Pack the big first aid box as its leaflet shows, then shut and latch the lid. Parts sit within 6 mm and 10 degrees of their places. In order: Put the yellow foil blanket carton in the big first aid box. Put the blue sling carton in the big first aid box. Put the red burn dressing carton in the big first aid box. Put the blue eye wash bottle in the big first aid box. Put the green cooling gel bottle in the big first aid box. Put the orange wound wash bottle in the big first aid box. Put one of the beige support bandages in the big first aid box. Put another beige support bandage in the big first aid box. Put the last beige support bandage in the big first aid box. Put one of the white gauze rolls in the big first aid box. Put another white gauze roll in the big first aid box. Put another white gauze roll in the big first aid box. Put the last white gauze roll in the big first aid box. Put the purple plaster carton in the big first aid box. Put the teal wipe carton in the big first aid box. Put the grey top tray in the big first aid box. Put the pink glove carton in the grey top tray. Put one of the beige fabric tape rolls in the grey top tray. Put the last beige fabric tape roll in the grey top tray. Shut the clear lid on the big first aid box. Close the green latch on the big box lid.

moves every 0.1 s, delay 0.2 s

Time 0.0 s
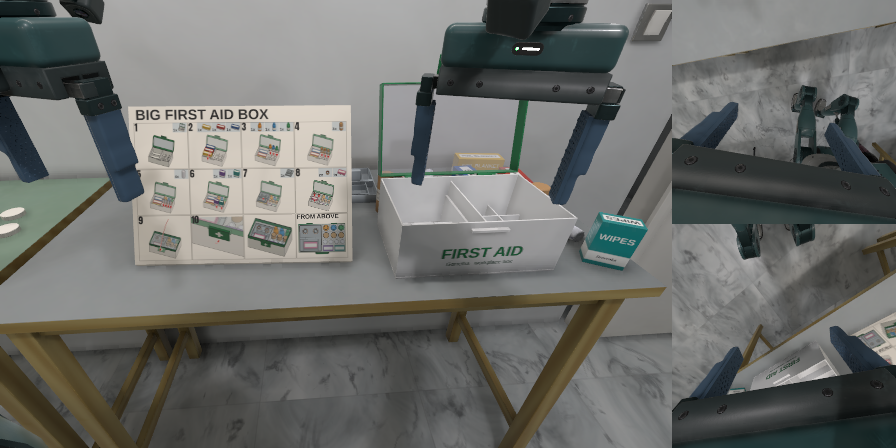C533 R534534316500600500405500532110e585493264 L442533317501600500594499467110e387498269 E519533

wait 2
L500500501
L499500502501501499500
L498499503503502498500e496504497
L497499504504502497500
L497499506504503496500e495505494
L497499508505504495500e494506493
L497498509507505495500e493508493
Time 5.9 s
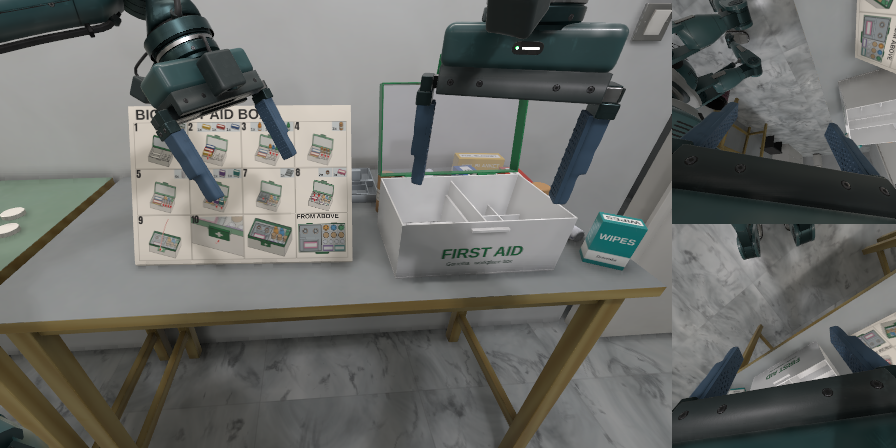C533 R534534316500600500405500532110e585493264 L476539337541589479556493583110e399507299 E519533

L472494514508502515500e506488495
L475493512507502514500e505490495
L479492509506501512500e504491496
L483493507504501509500e503493497
L487495505503501507500
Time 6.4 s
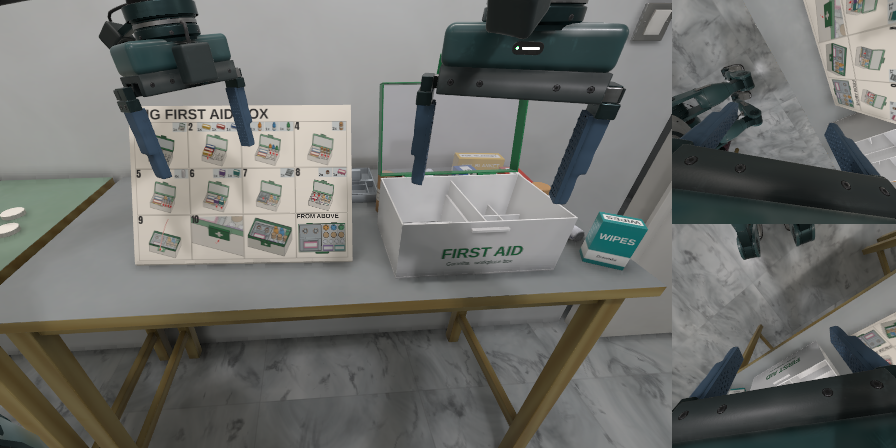C533 R534534316500600500405500532110e585493264 L460537346512599495562497578110e402500297 E519533

L491496503502500505500
L495497501
L498499501
hold
hold
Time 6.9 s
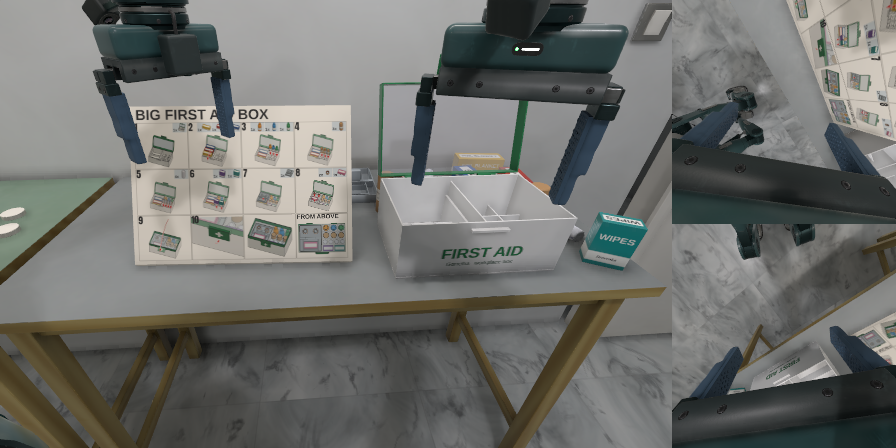C533 R534534316500600500405500532110e585493264 L454535348500600500563500578110e403498296 E519533

hold
R509507495500506500495
R519515489500512500500
R527521484500519500500
R530524482500525500495
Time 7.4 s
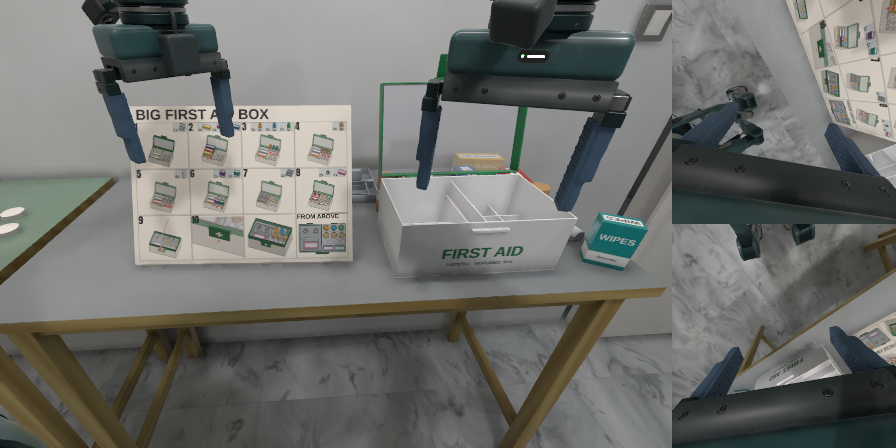C533 R536536315500600500407500537105e587493263 L454535348500600500563500578110e403498296 E519533

R532526481500528500500
R532525481500530500495e527503475
R531524481500530500500e524503475
R531524481500531500495e523505475
R531525482500530500500e522507475
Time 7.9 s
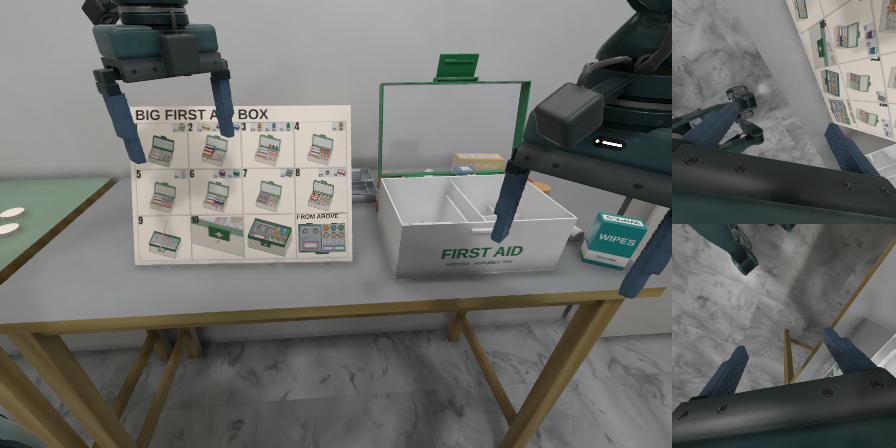C533 R552549305500600500434500575095e602495252 L454535348500600500563500578110e403498296 E519533

R530524483500528500495e520508476
R525520485500522500500e516508480
R519515488499516500495
R510508493499508500500
R504503498500503500495
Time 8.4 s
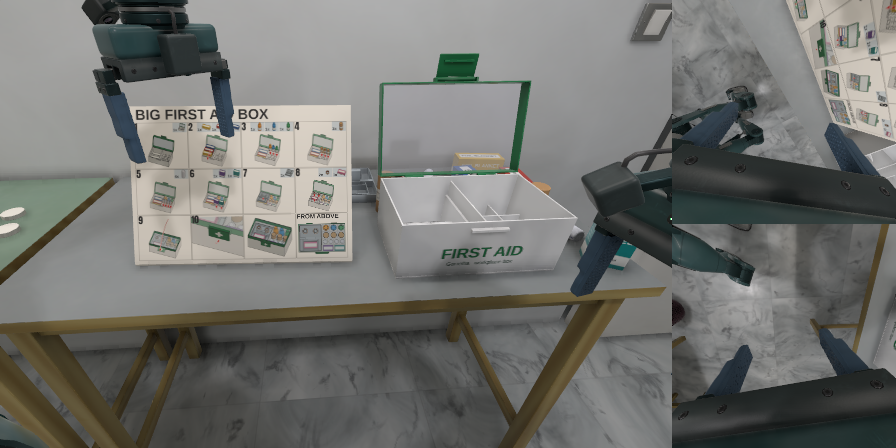C533 R566561297500600500476500597081e613499239 L454535348500600500563500578110e403498296 E519533

hold
R500500500500500499495
hold
R500500500500499500500
hold
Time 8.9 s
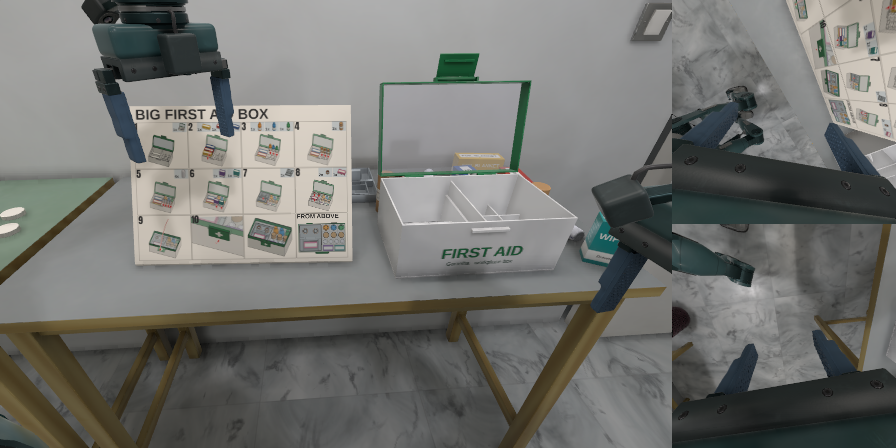C533 R568562296500600500481500598070e615500237 L454535348500600500563500578110e403498296 E519533

hold
R499499500
R499495500500500500497e499494501 L500496500e500494499
R500488500e499487501 L500488500e500486499
R501480500e500480500 L500480500e501480500
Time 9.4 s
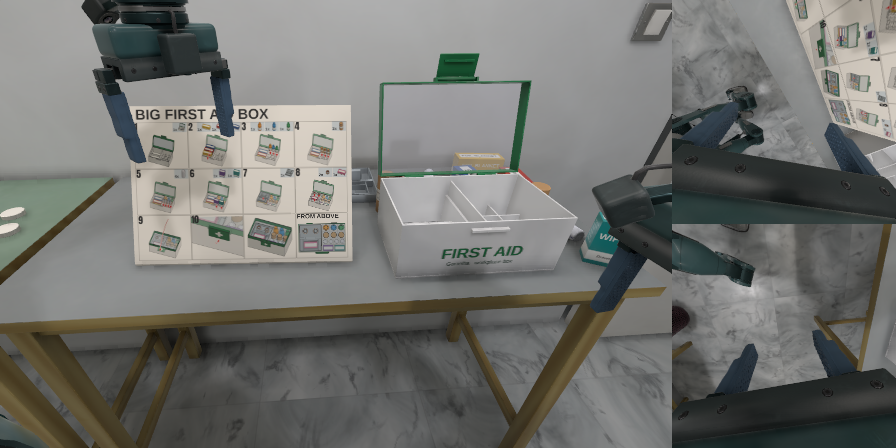C533 R568562296500600500481500598070e615500237 L454535348500600500563500578110e403498296 E519533

R500475500e500478500 L500474500e501477500
R500472500e499477500 L500472500e502476500
R500475500e499477500 L500475500e501477500
R500479500e500478500 L500479500e500479500
R500480500e500479501 L500480500e500479500
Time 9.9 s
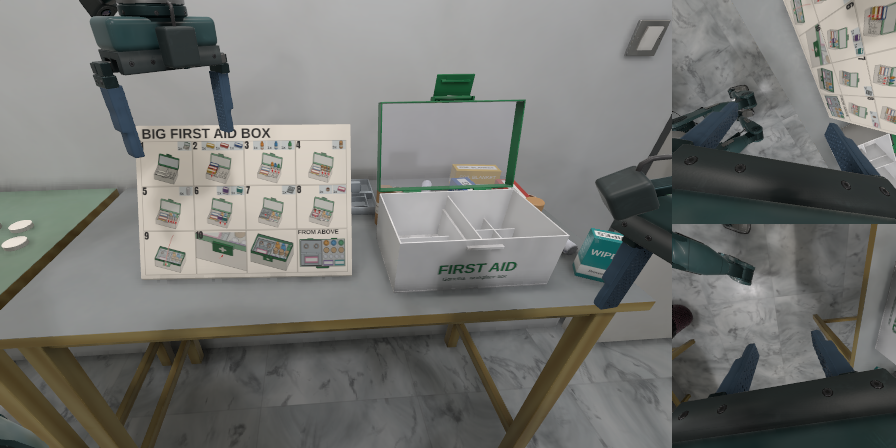C533 R568560296500600500481500598067e615501237 L454533348500600500563500578110e404498296 E519533

R500480500e500479501 L500480500e500479500
R500480500e500479501 L500481500e499479500
R500486500e500480502 L500486500e498481500
R500493500 L500493500e498489500
R500499500 Le499498500
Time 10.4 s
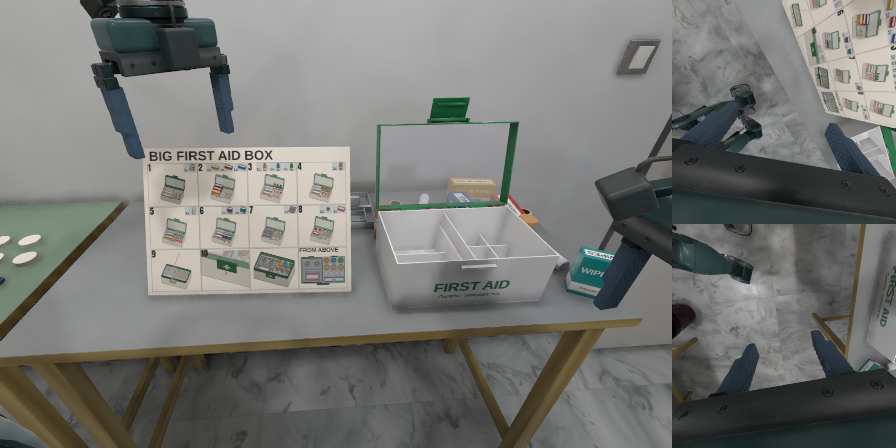C533 R568561296500600500481500598067e614501237 L454534348500600500563500578110e404498296 E519533

hold
hold
hold
hold
B501498502
